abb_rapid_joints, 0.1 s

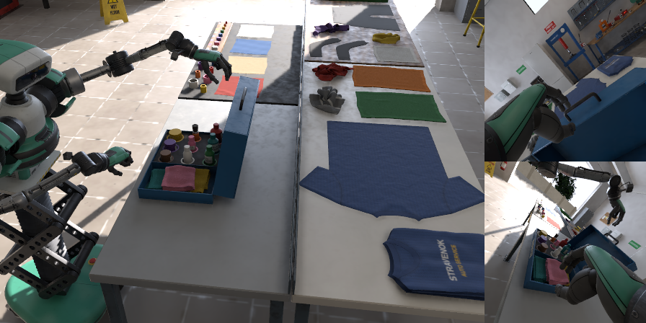R joints 85 71 -77 127 110 -35 -28, 422 -64 1018, 15 38 -91, 28 87 41, 30, tips 15 24 124, 24 69 125, 6 69 125, -10 40 66, -21 39 59. L joints 107 42 -70 68 62 -59 25, 730 266 1229, 44 -3 -90, -90 4 -44, 30, tips 15 -24 124, 23 -69 126, 7 -70 126, -10 -40 66, -21 -39 60. Torso joints 239. Base. Camera 1016 -1335 2002, -10 81 -58, 99 13 0
T_ROB_R: MoveAbsJ [84.6,71.0,-77.1,127.4,110.1,-34.8,-27.7], vmax, fine, tool0;
T_ROB_R: g_MoveTo 29.6;
T_ROB_R: Set_thumb [15.0,24.5,124.2];
T_ROB_R: Set_index [24.0,69.0,125.2];
T_ROB_R: Set_middle [6.2,69.2,125.1];
T_ROB_R: Set_ring [-9.6,40.4,65.9];
T_ROB_R: Set_little [-20.9,39.3,59.3];
T_ROB_L: MoveAbsJ [107.3,41.8,-69.7,68.0,62.2,-59.3,24.8], vmax, fine, tool0;
T_ROB_L: g_MoveTo 30.0;
T_ROB_L: Set_thumb [15.1,-24.4,124.3];
T_ROB_L: Set_index [23.4,-69.3,125.6];
T_ROB_L: Set_middle [6.6,-69.5,125.7];
T_ROB_L: Set_ring [-9.8,-40.0,66.2];
T_ROB_L: Set_little [-21.0,-38.7,59.7];
Set_torso [239.4];
Set_base [0.0,0.0,0.0];

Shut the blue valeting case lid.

T_ROB_R: MoveAbsJ [82.5,74.1,-76.5,128.4,113.3,-33.0,-31.4], vmax, fine, tool0;
T_ROB_R: g_MoveTo 29.9;
T_ROB_R: Set_thumb [15.2,24.7,124.4];
T_ROB_R: Set_index [24.0,69.0,125.1];
T_ROB_R: Set_middle [6.2,69.1,125.2];
T_ROB_R: Set_ring [-9.6,40.5,65.9];
T_ROB_R: Set_little [-20.7,39.2,59.3];
T_ROB_L: MoveAbsJ [107.7,37.0,-71.2,59.6,61.1,-55.6,23.4], vmax, fine, tool0;
T_ROB_L: g_MoveTo 30.1;
T_ROB_L: Set_thumb [15.0,-23.6,125.0];
T_ROB_L: Set_index [23.4,-69.2,125.7];
T_ROB_L: Set_middle [6.7,-70.2,125.6];
T_ROB_L: Set_ring [-9.9,-40.1,66.0];
T_ROB_L: Set_little [-20.7,-38.6,59.8];
Set_torso [240.5];
